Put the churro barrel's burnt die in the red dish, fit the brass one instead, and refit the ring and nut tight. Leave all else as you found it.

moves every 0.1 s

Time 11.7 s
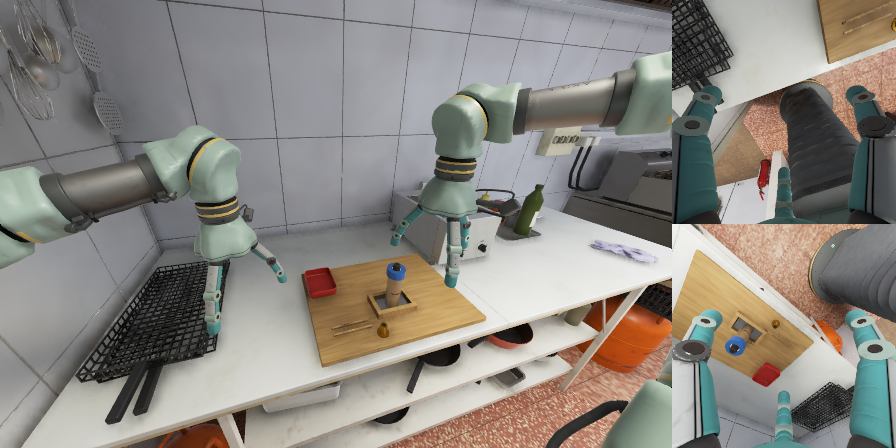C526 R549562343500600500410500457142t500418647i571541647m429541647e599497293 L454575331500600500590500543142t500582647i571459647m429459647e406529280

R499498498 L499499498
B500499504
B501498515
B502496530
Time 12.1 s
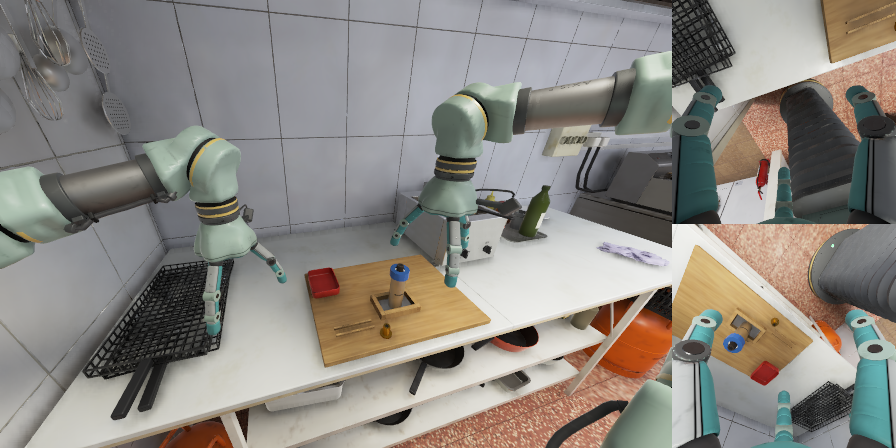C526 R548562343500600500410500457142t500418647i571541647m429541647e599497292 L454575331500600500590500543142t500582647i571459647m429459647e407529282

R499499499 B502494544
B503493556
B504492566
B505490572
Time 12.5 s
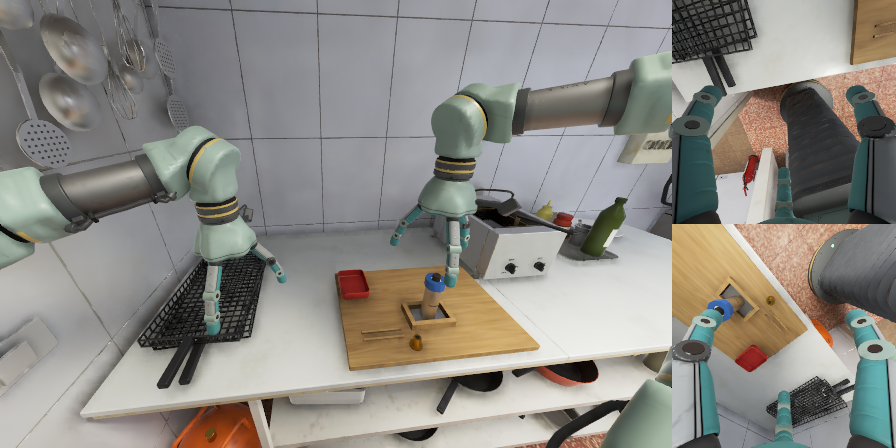C526 R548562343500600500410500457142t500418647i571541647m429541647e598497293 L453575331500600500590500543142t500582647i571459647m429459647e406529281

B504490575
B504490575
B504491571
B504491564
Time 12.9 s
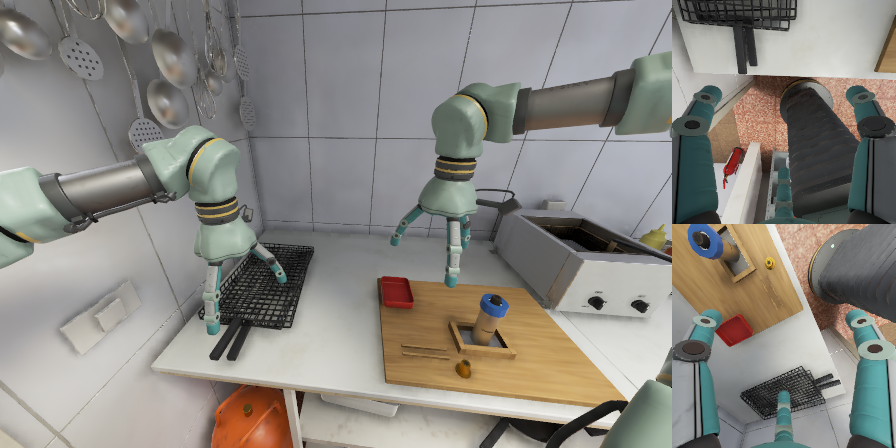C526 R549562343500600500410500457142t500418647i571541647m429541647e600497290 L454575331500600500590500543142t500582647i571459647m429459647e407529282

B503493555
B502495543
B502496529
B501498514
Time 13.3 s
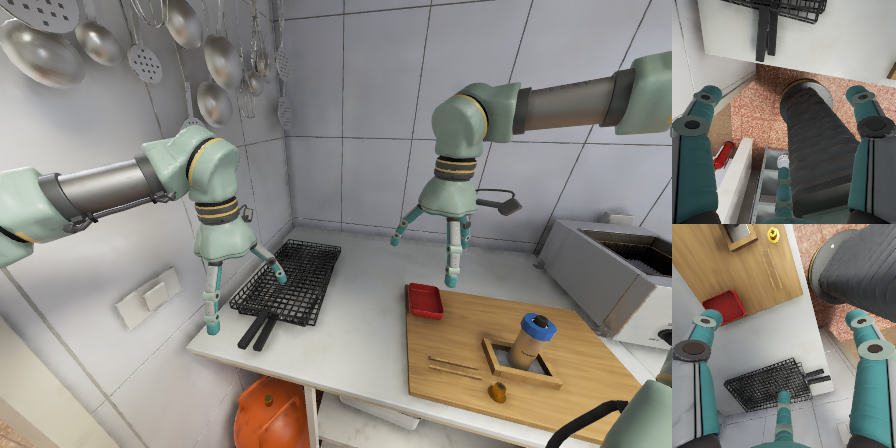C526 R549562343500600500410500457142t500418647i571541647m429541647e599497292 L454575331500600500590500543142t500582647i571459647m429459647e407529281

hold
hold
hold
hold
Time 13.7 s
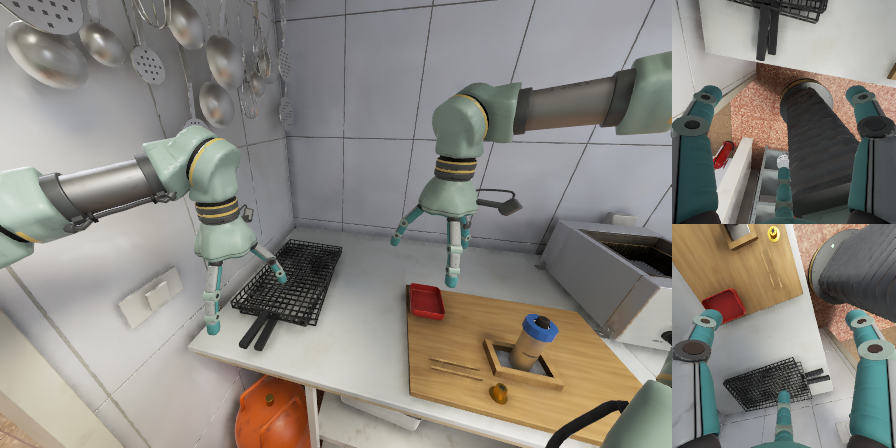C526 R549562343500600500410500457142t500418647i571541647m429541647e599497293 L454575331500600500590500543142t500582647i571459647m429459647e406529280

hold
hold
R500502498e498503503 L500502498e501504501
R500508498e498510503 L500509498e501511501
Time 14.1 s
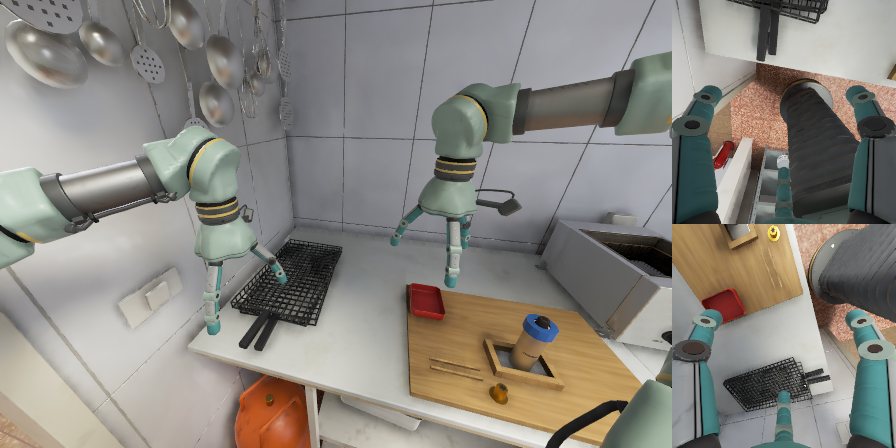C526 R549562343500600500410500457142t500418647i571541647m429541647e599497293 L454576331500600500590500543142t500582647i571459647m429459647e406529280

R500517498e498519503 L500518498e501520501
R499526498e498526504 L499526498e501527501
R499530498e499529504 L499530498e500531502
R499529498e499528504 L499529498e500530502
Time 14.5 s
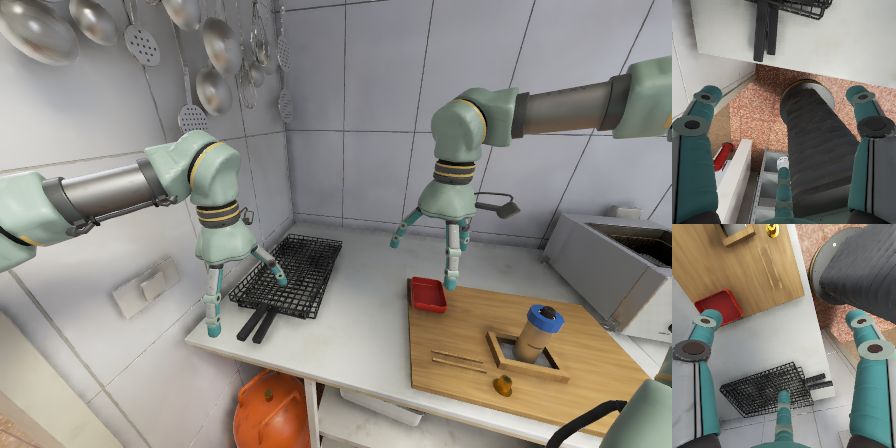C526 R549564343500600500410500457142t500418647i571541647m429541647e599497294 L454577331500600500590500543142t500582647i571459647m429459647e406528281

R500525498e499526503 L499525498e501527501
R500523498e498525502 L500523498e502525501
R500523498e498525502 L500523498e502525501
R500522498e497525502 L500523498e502525501
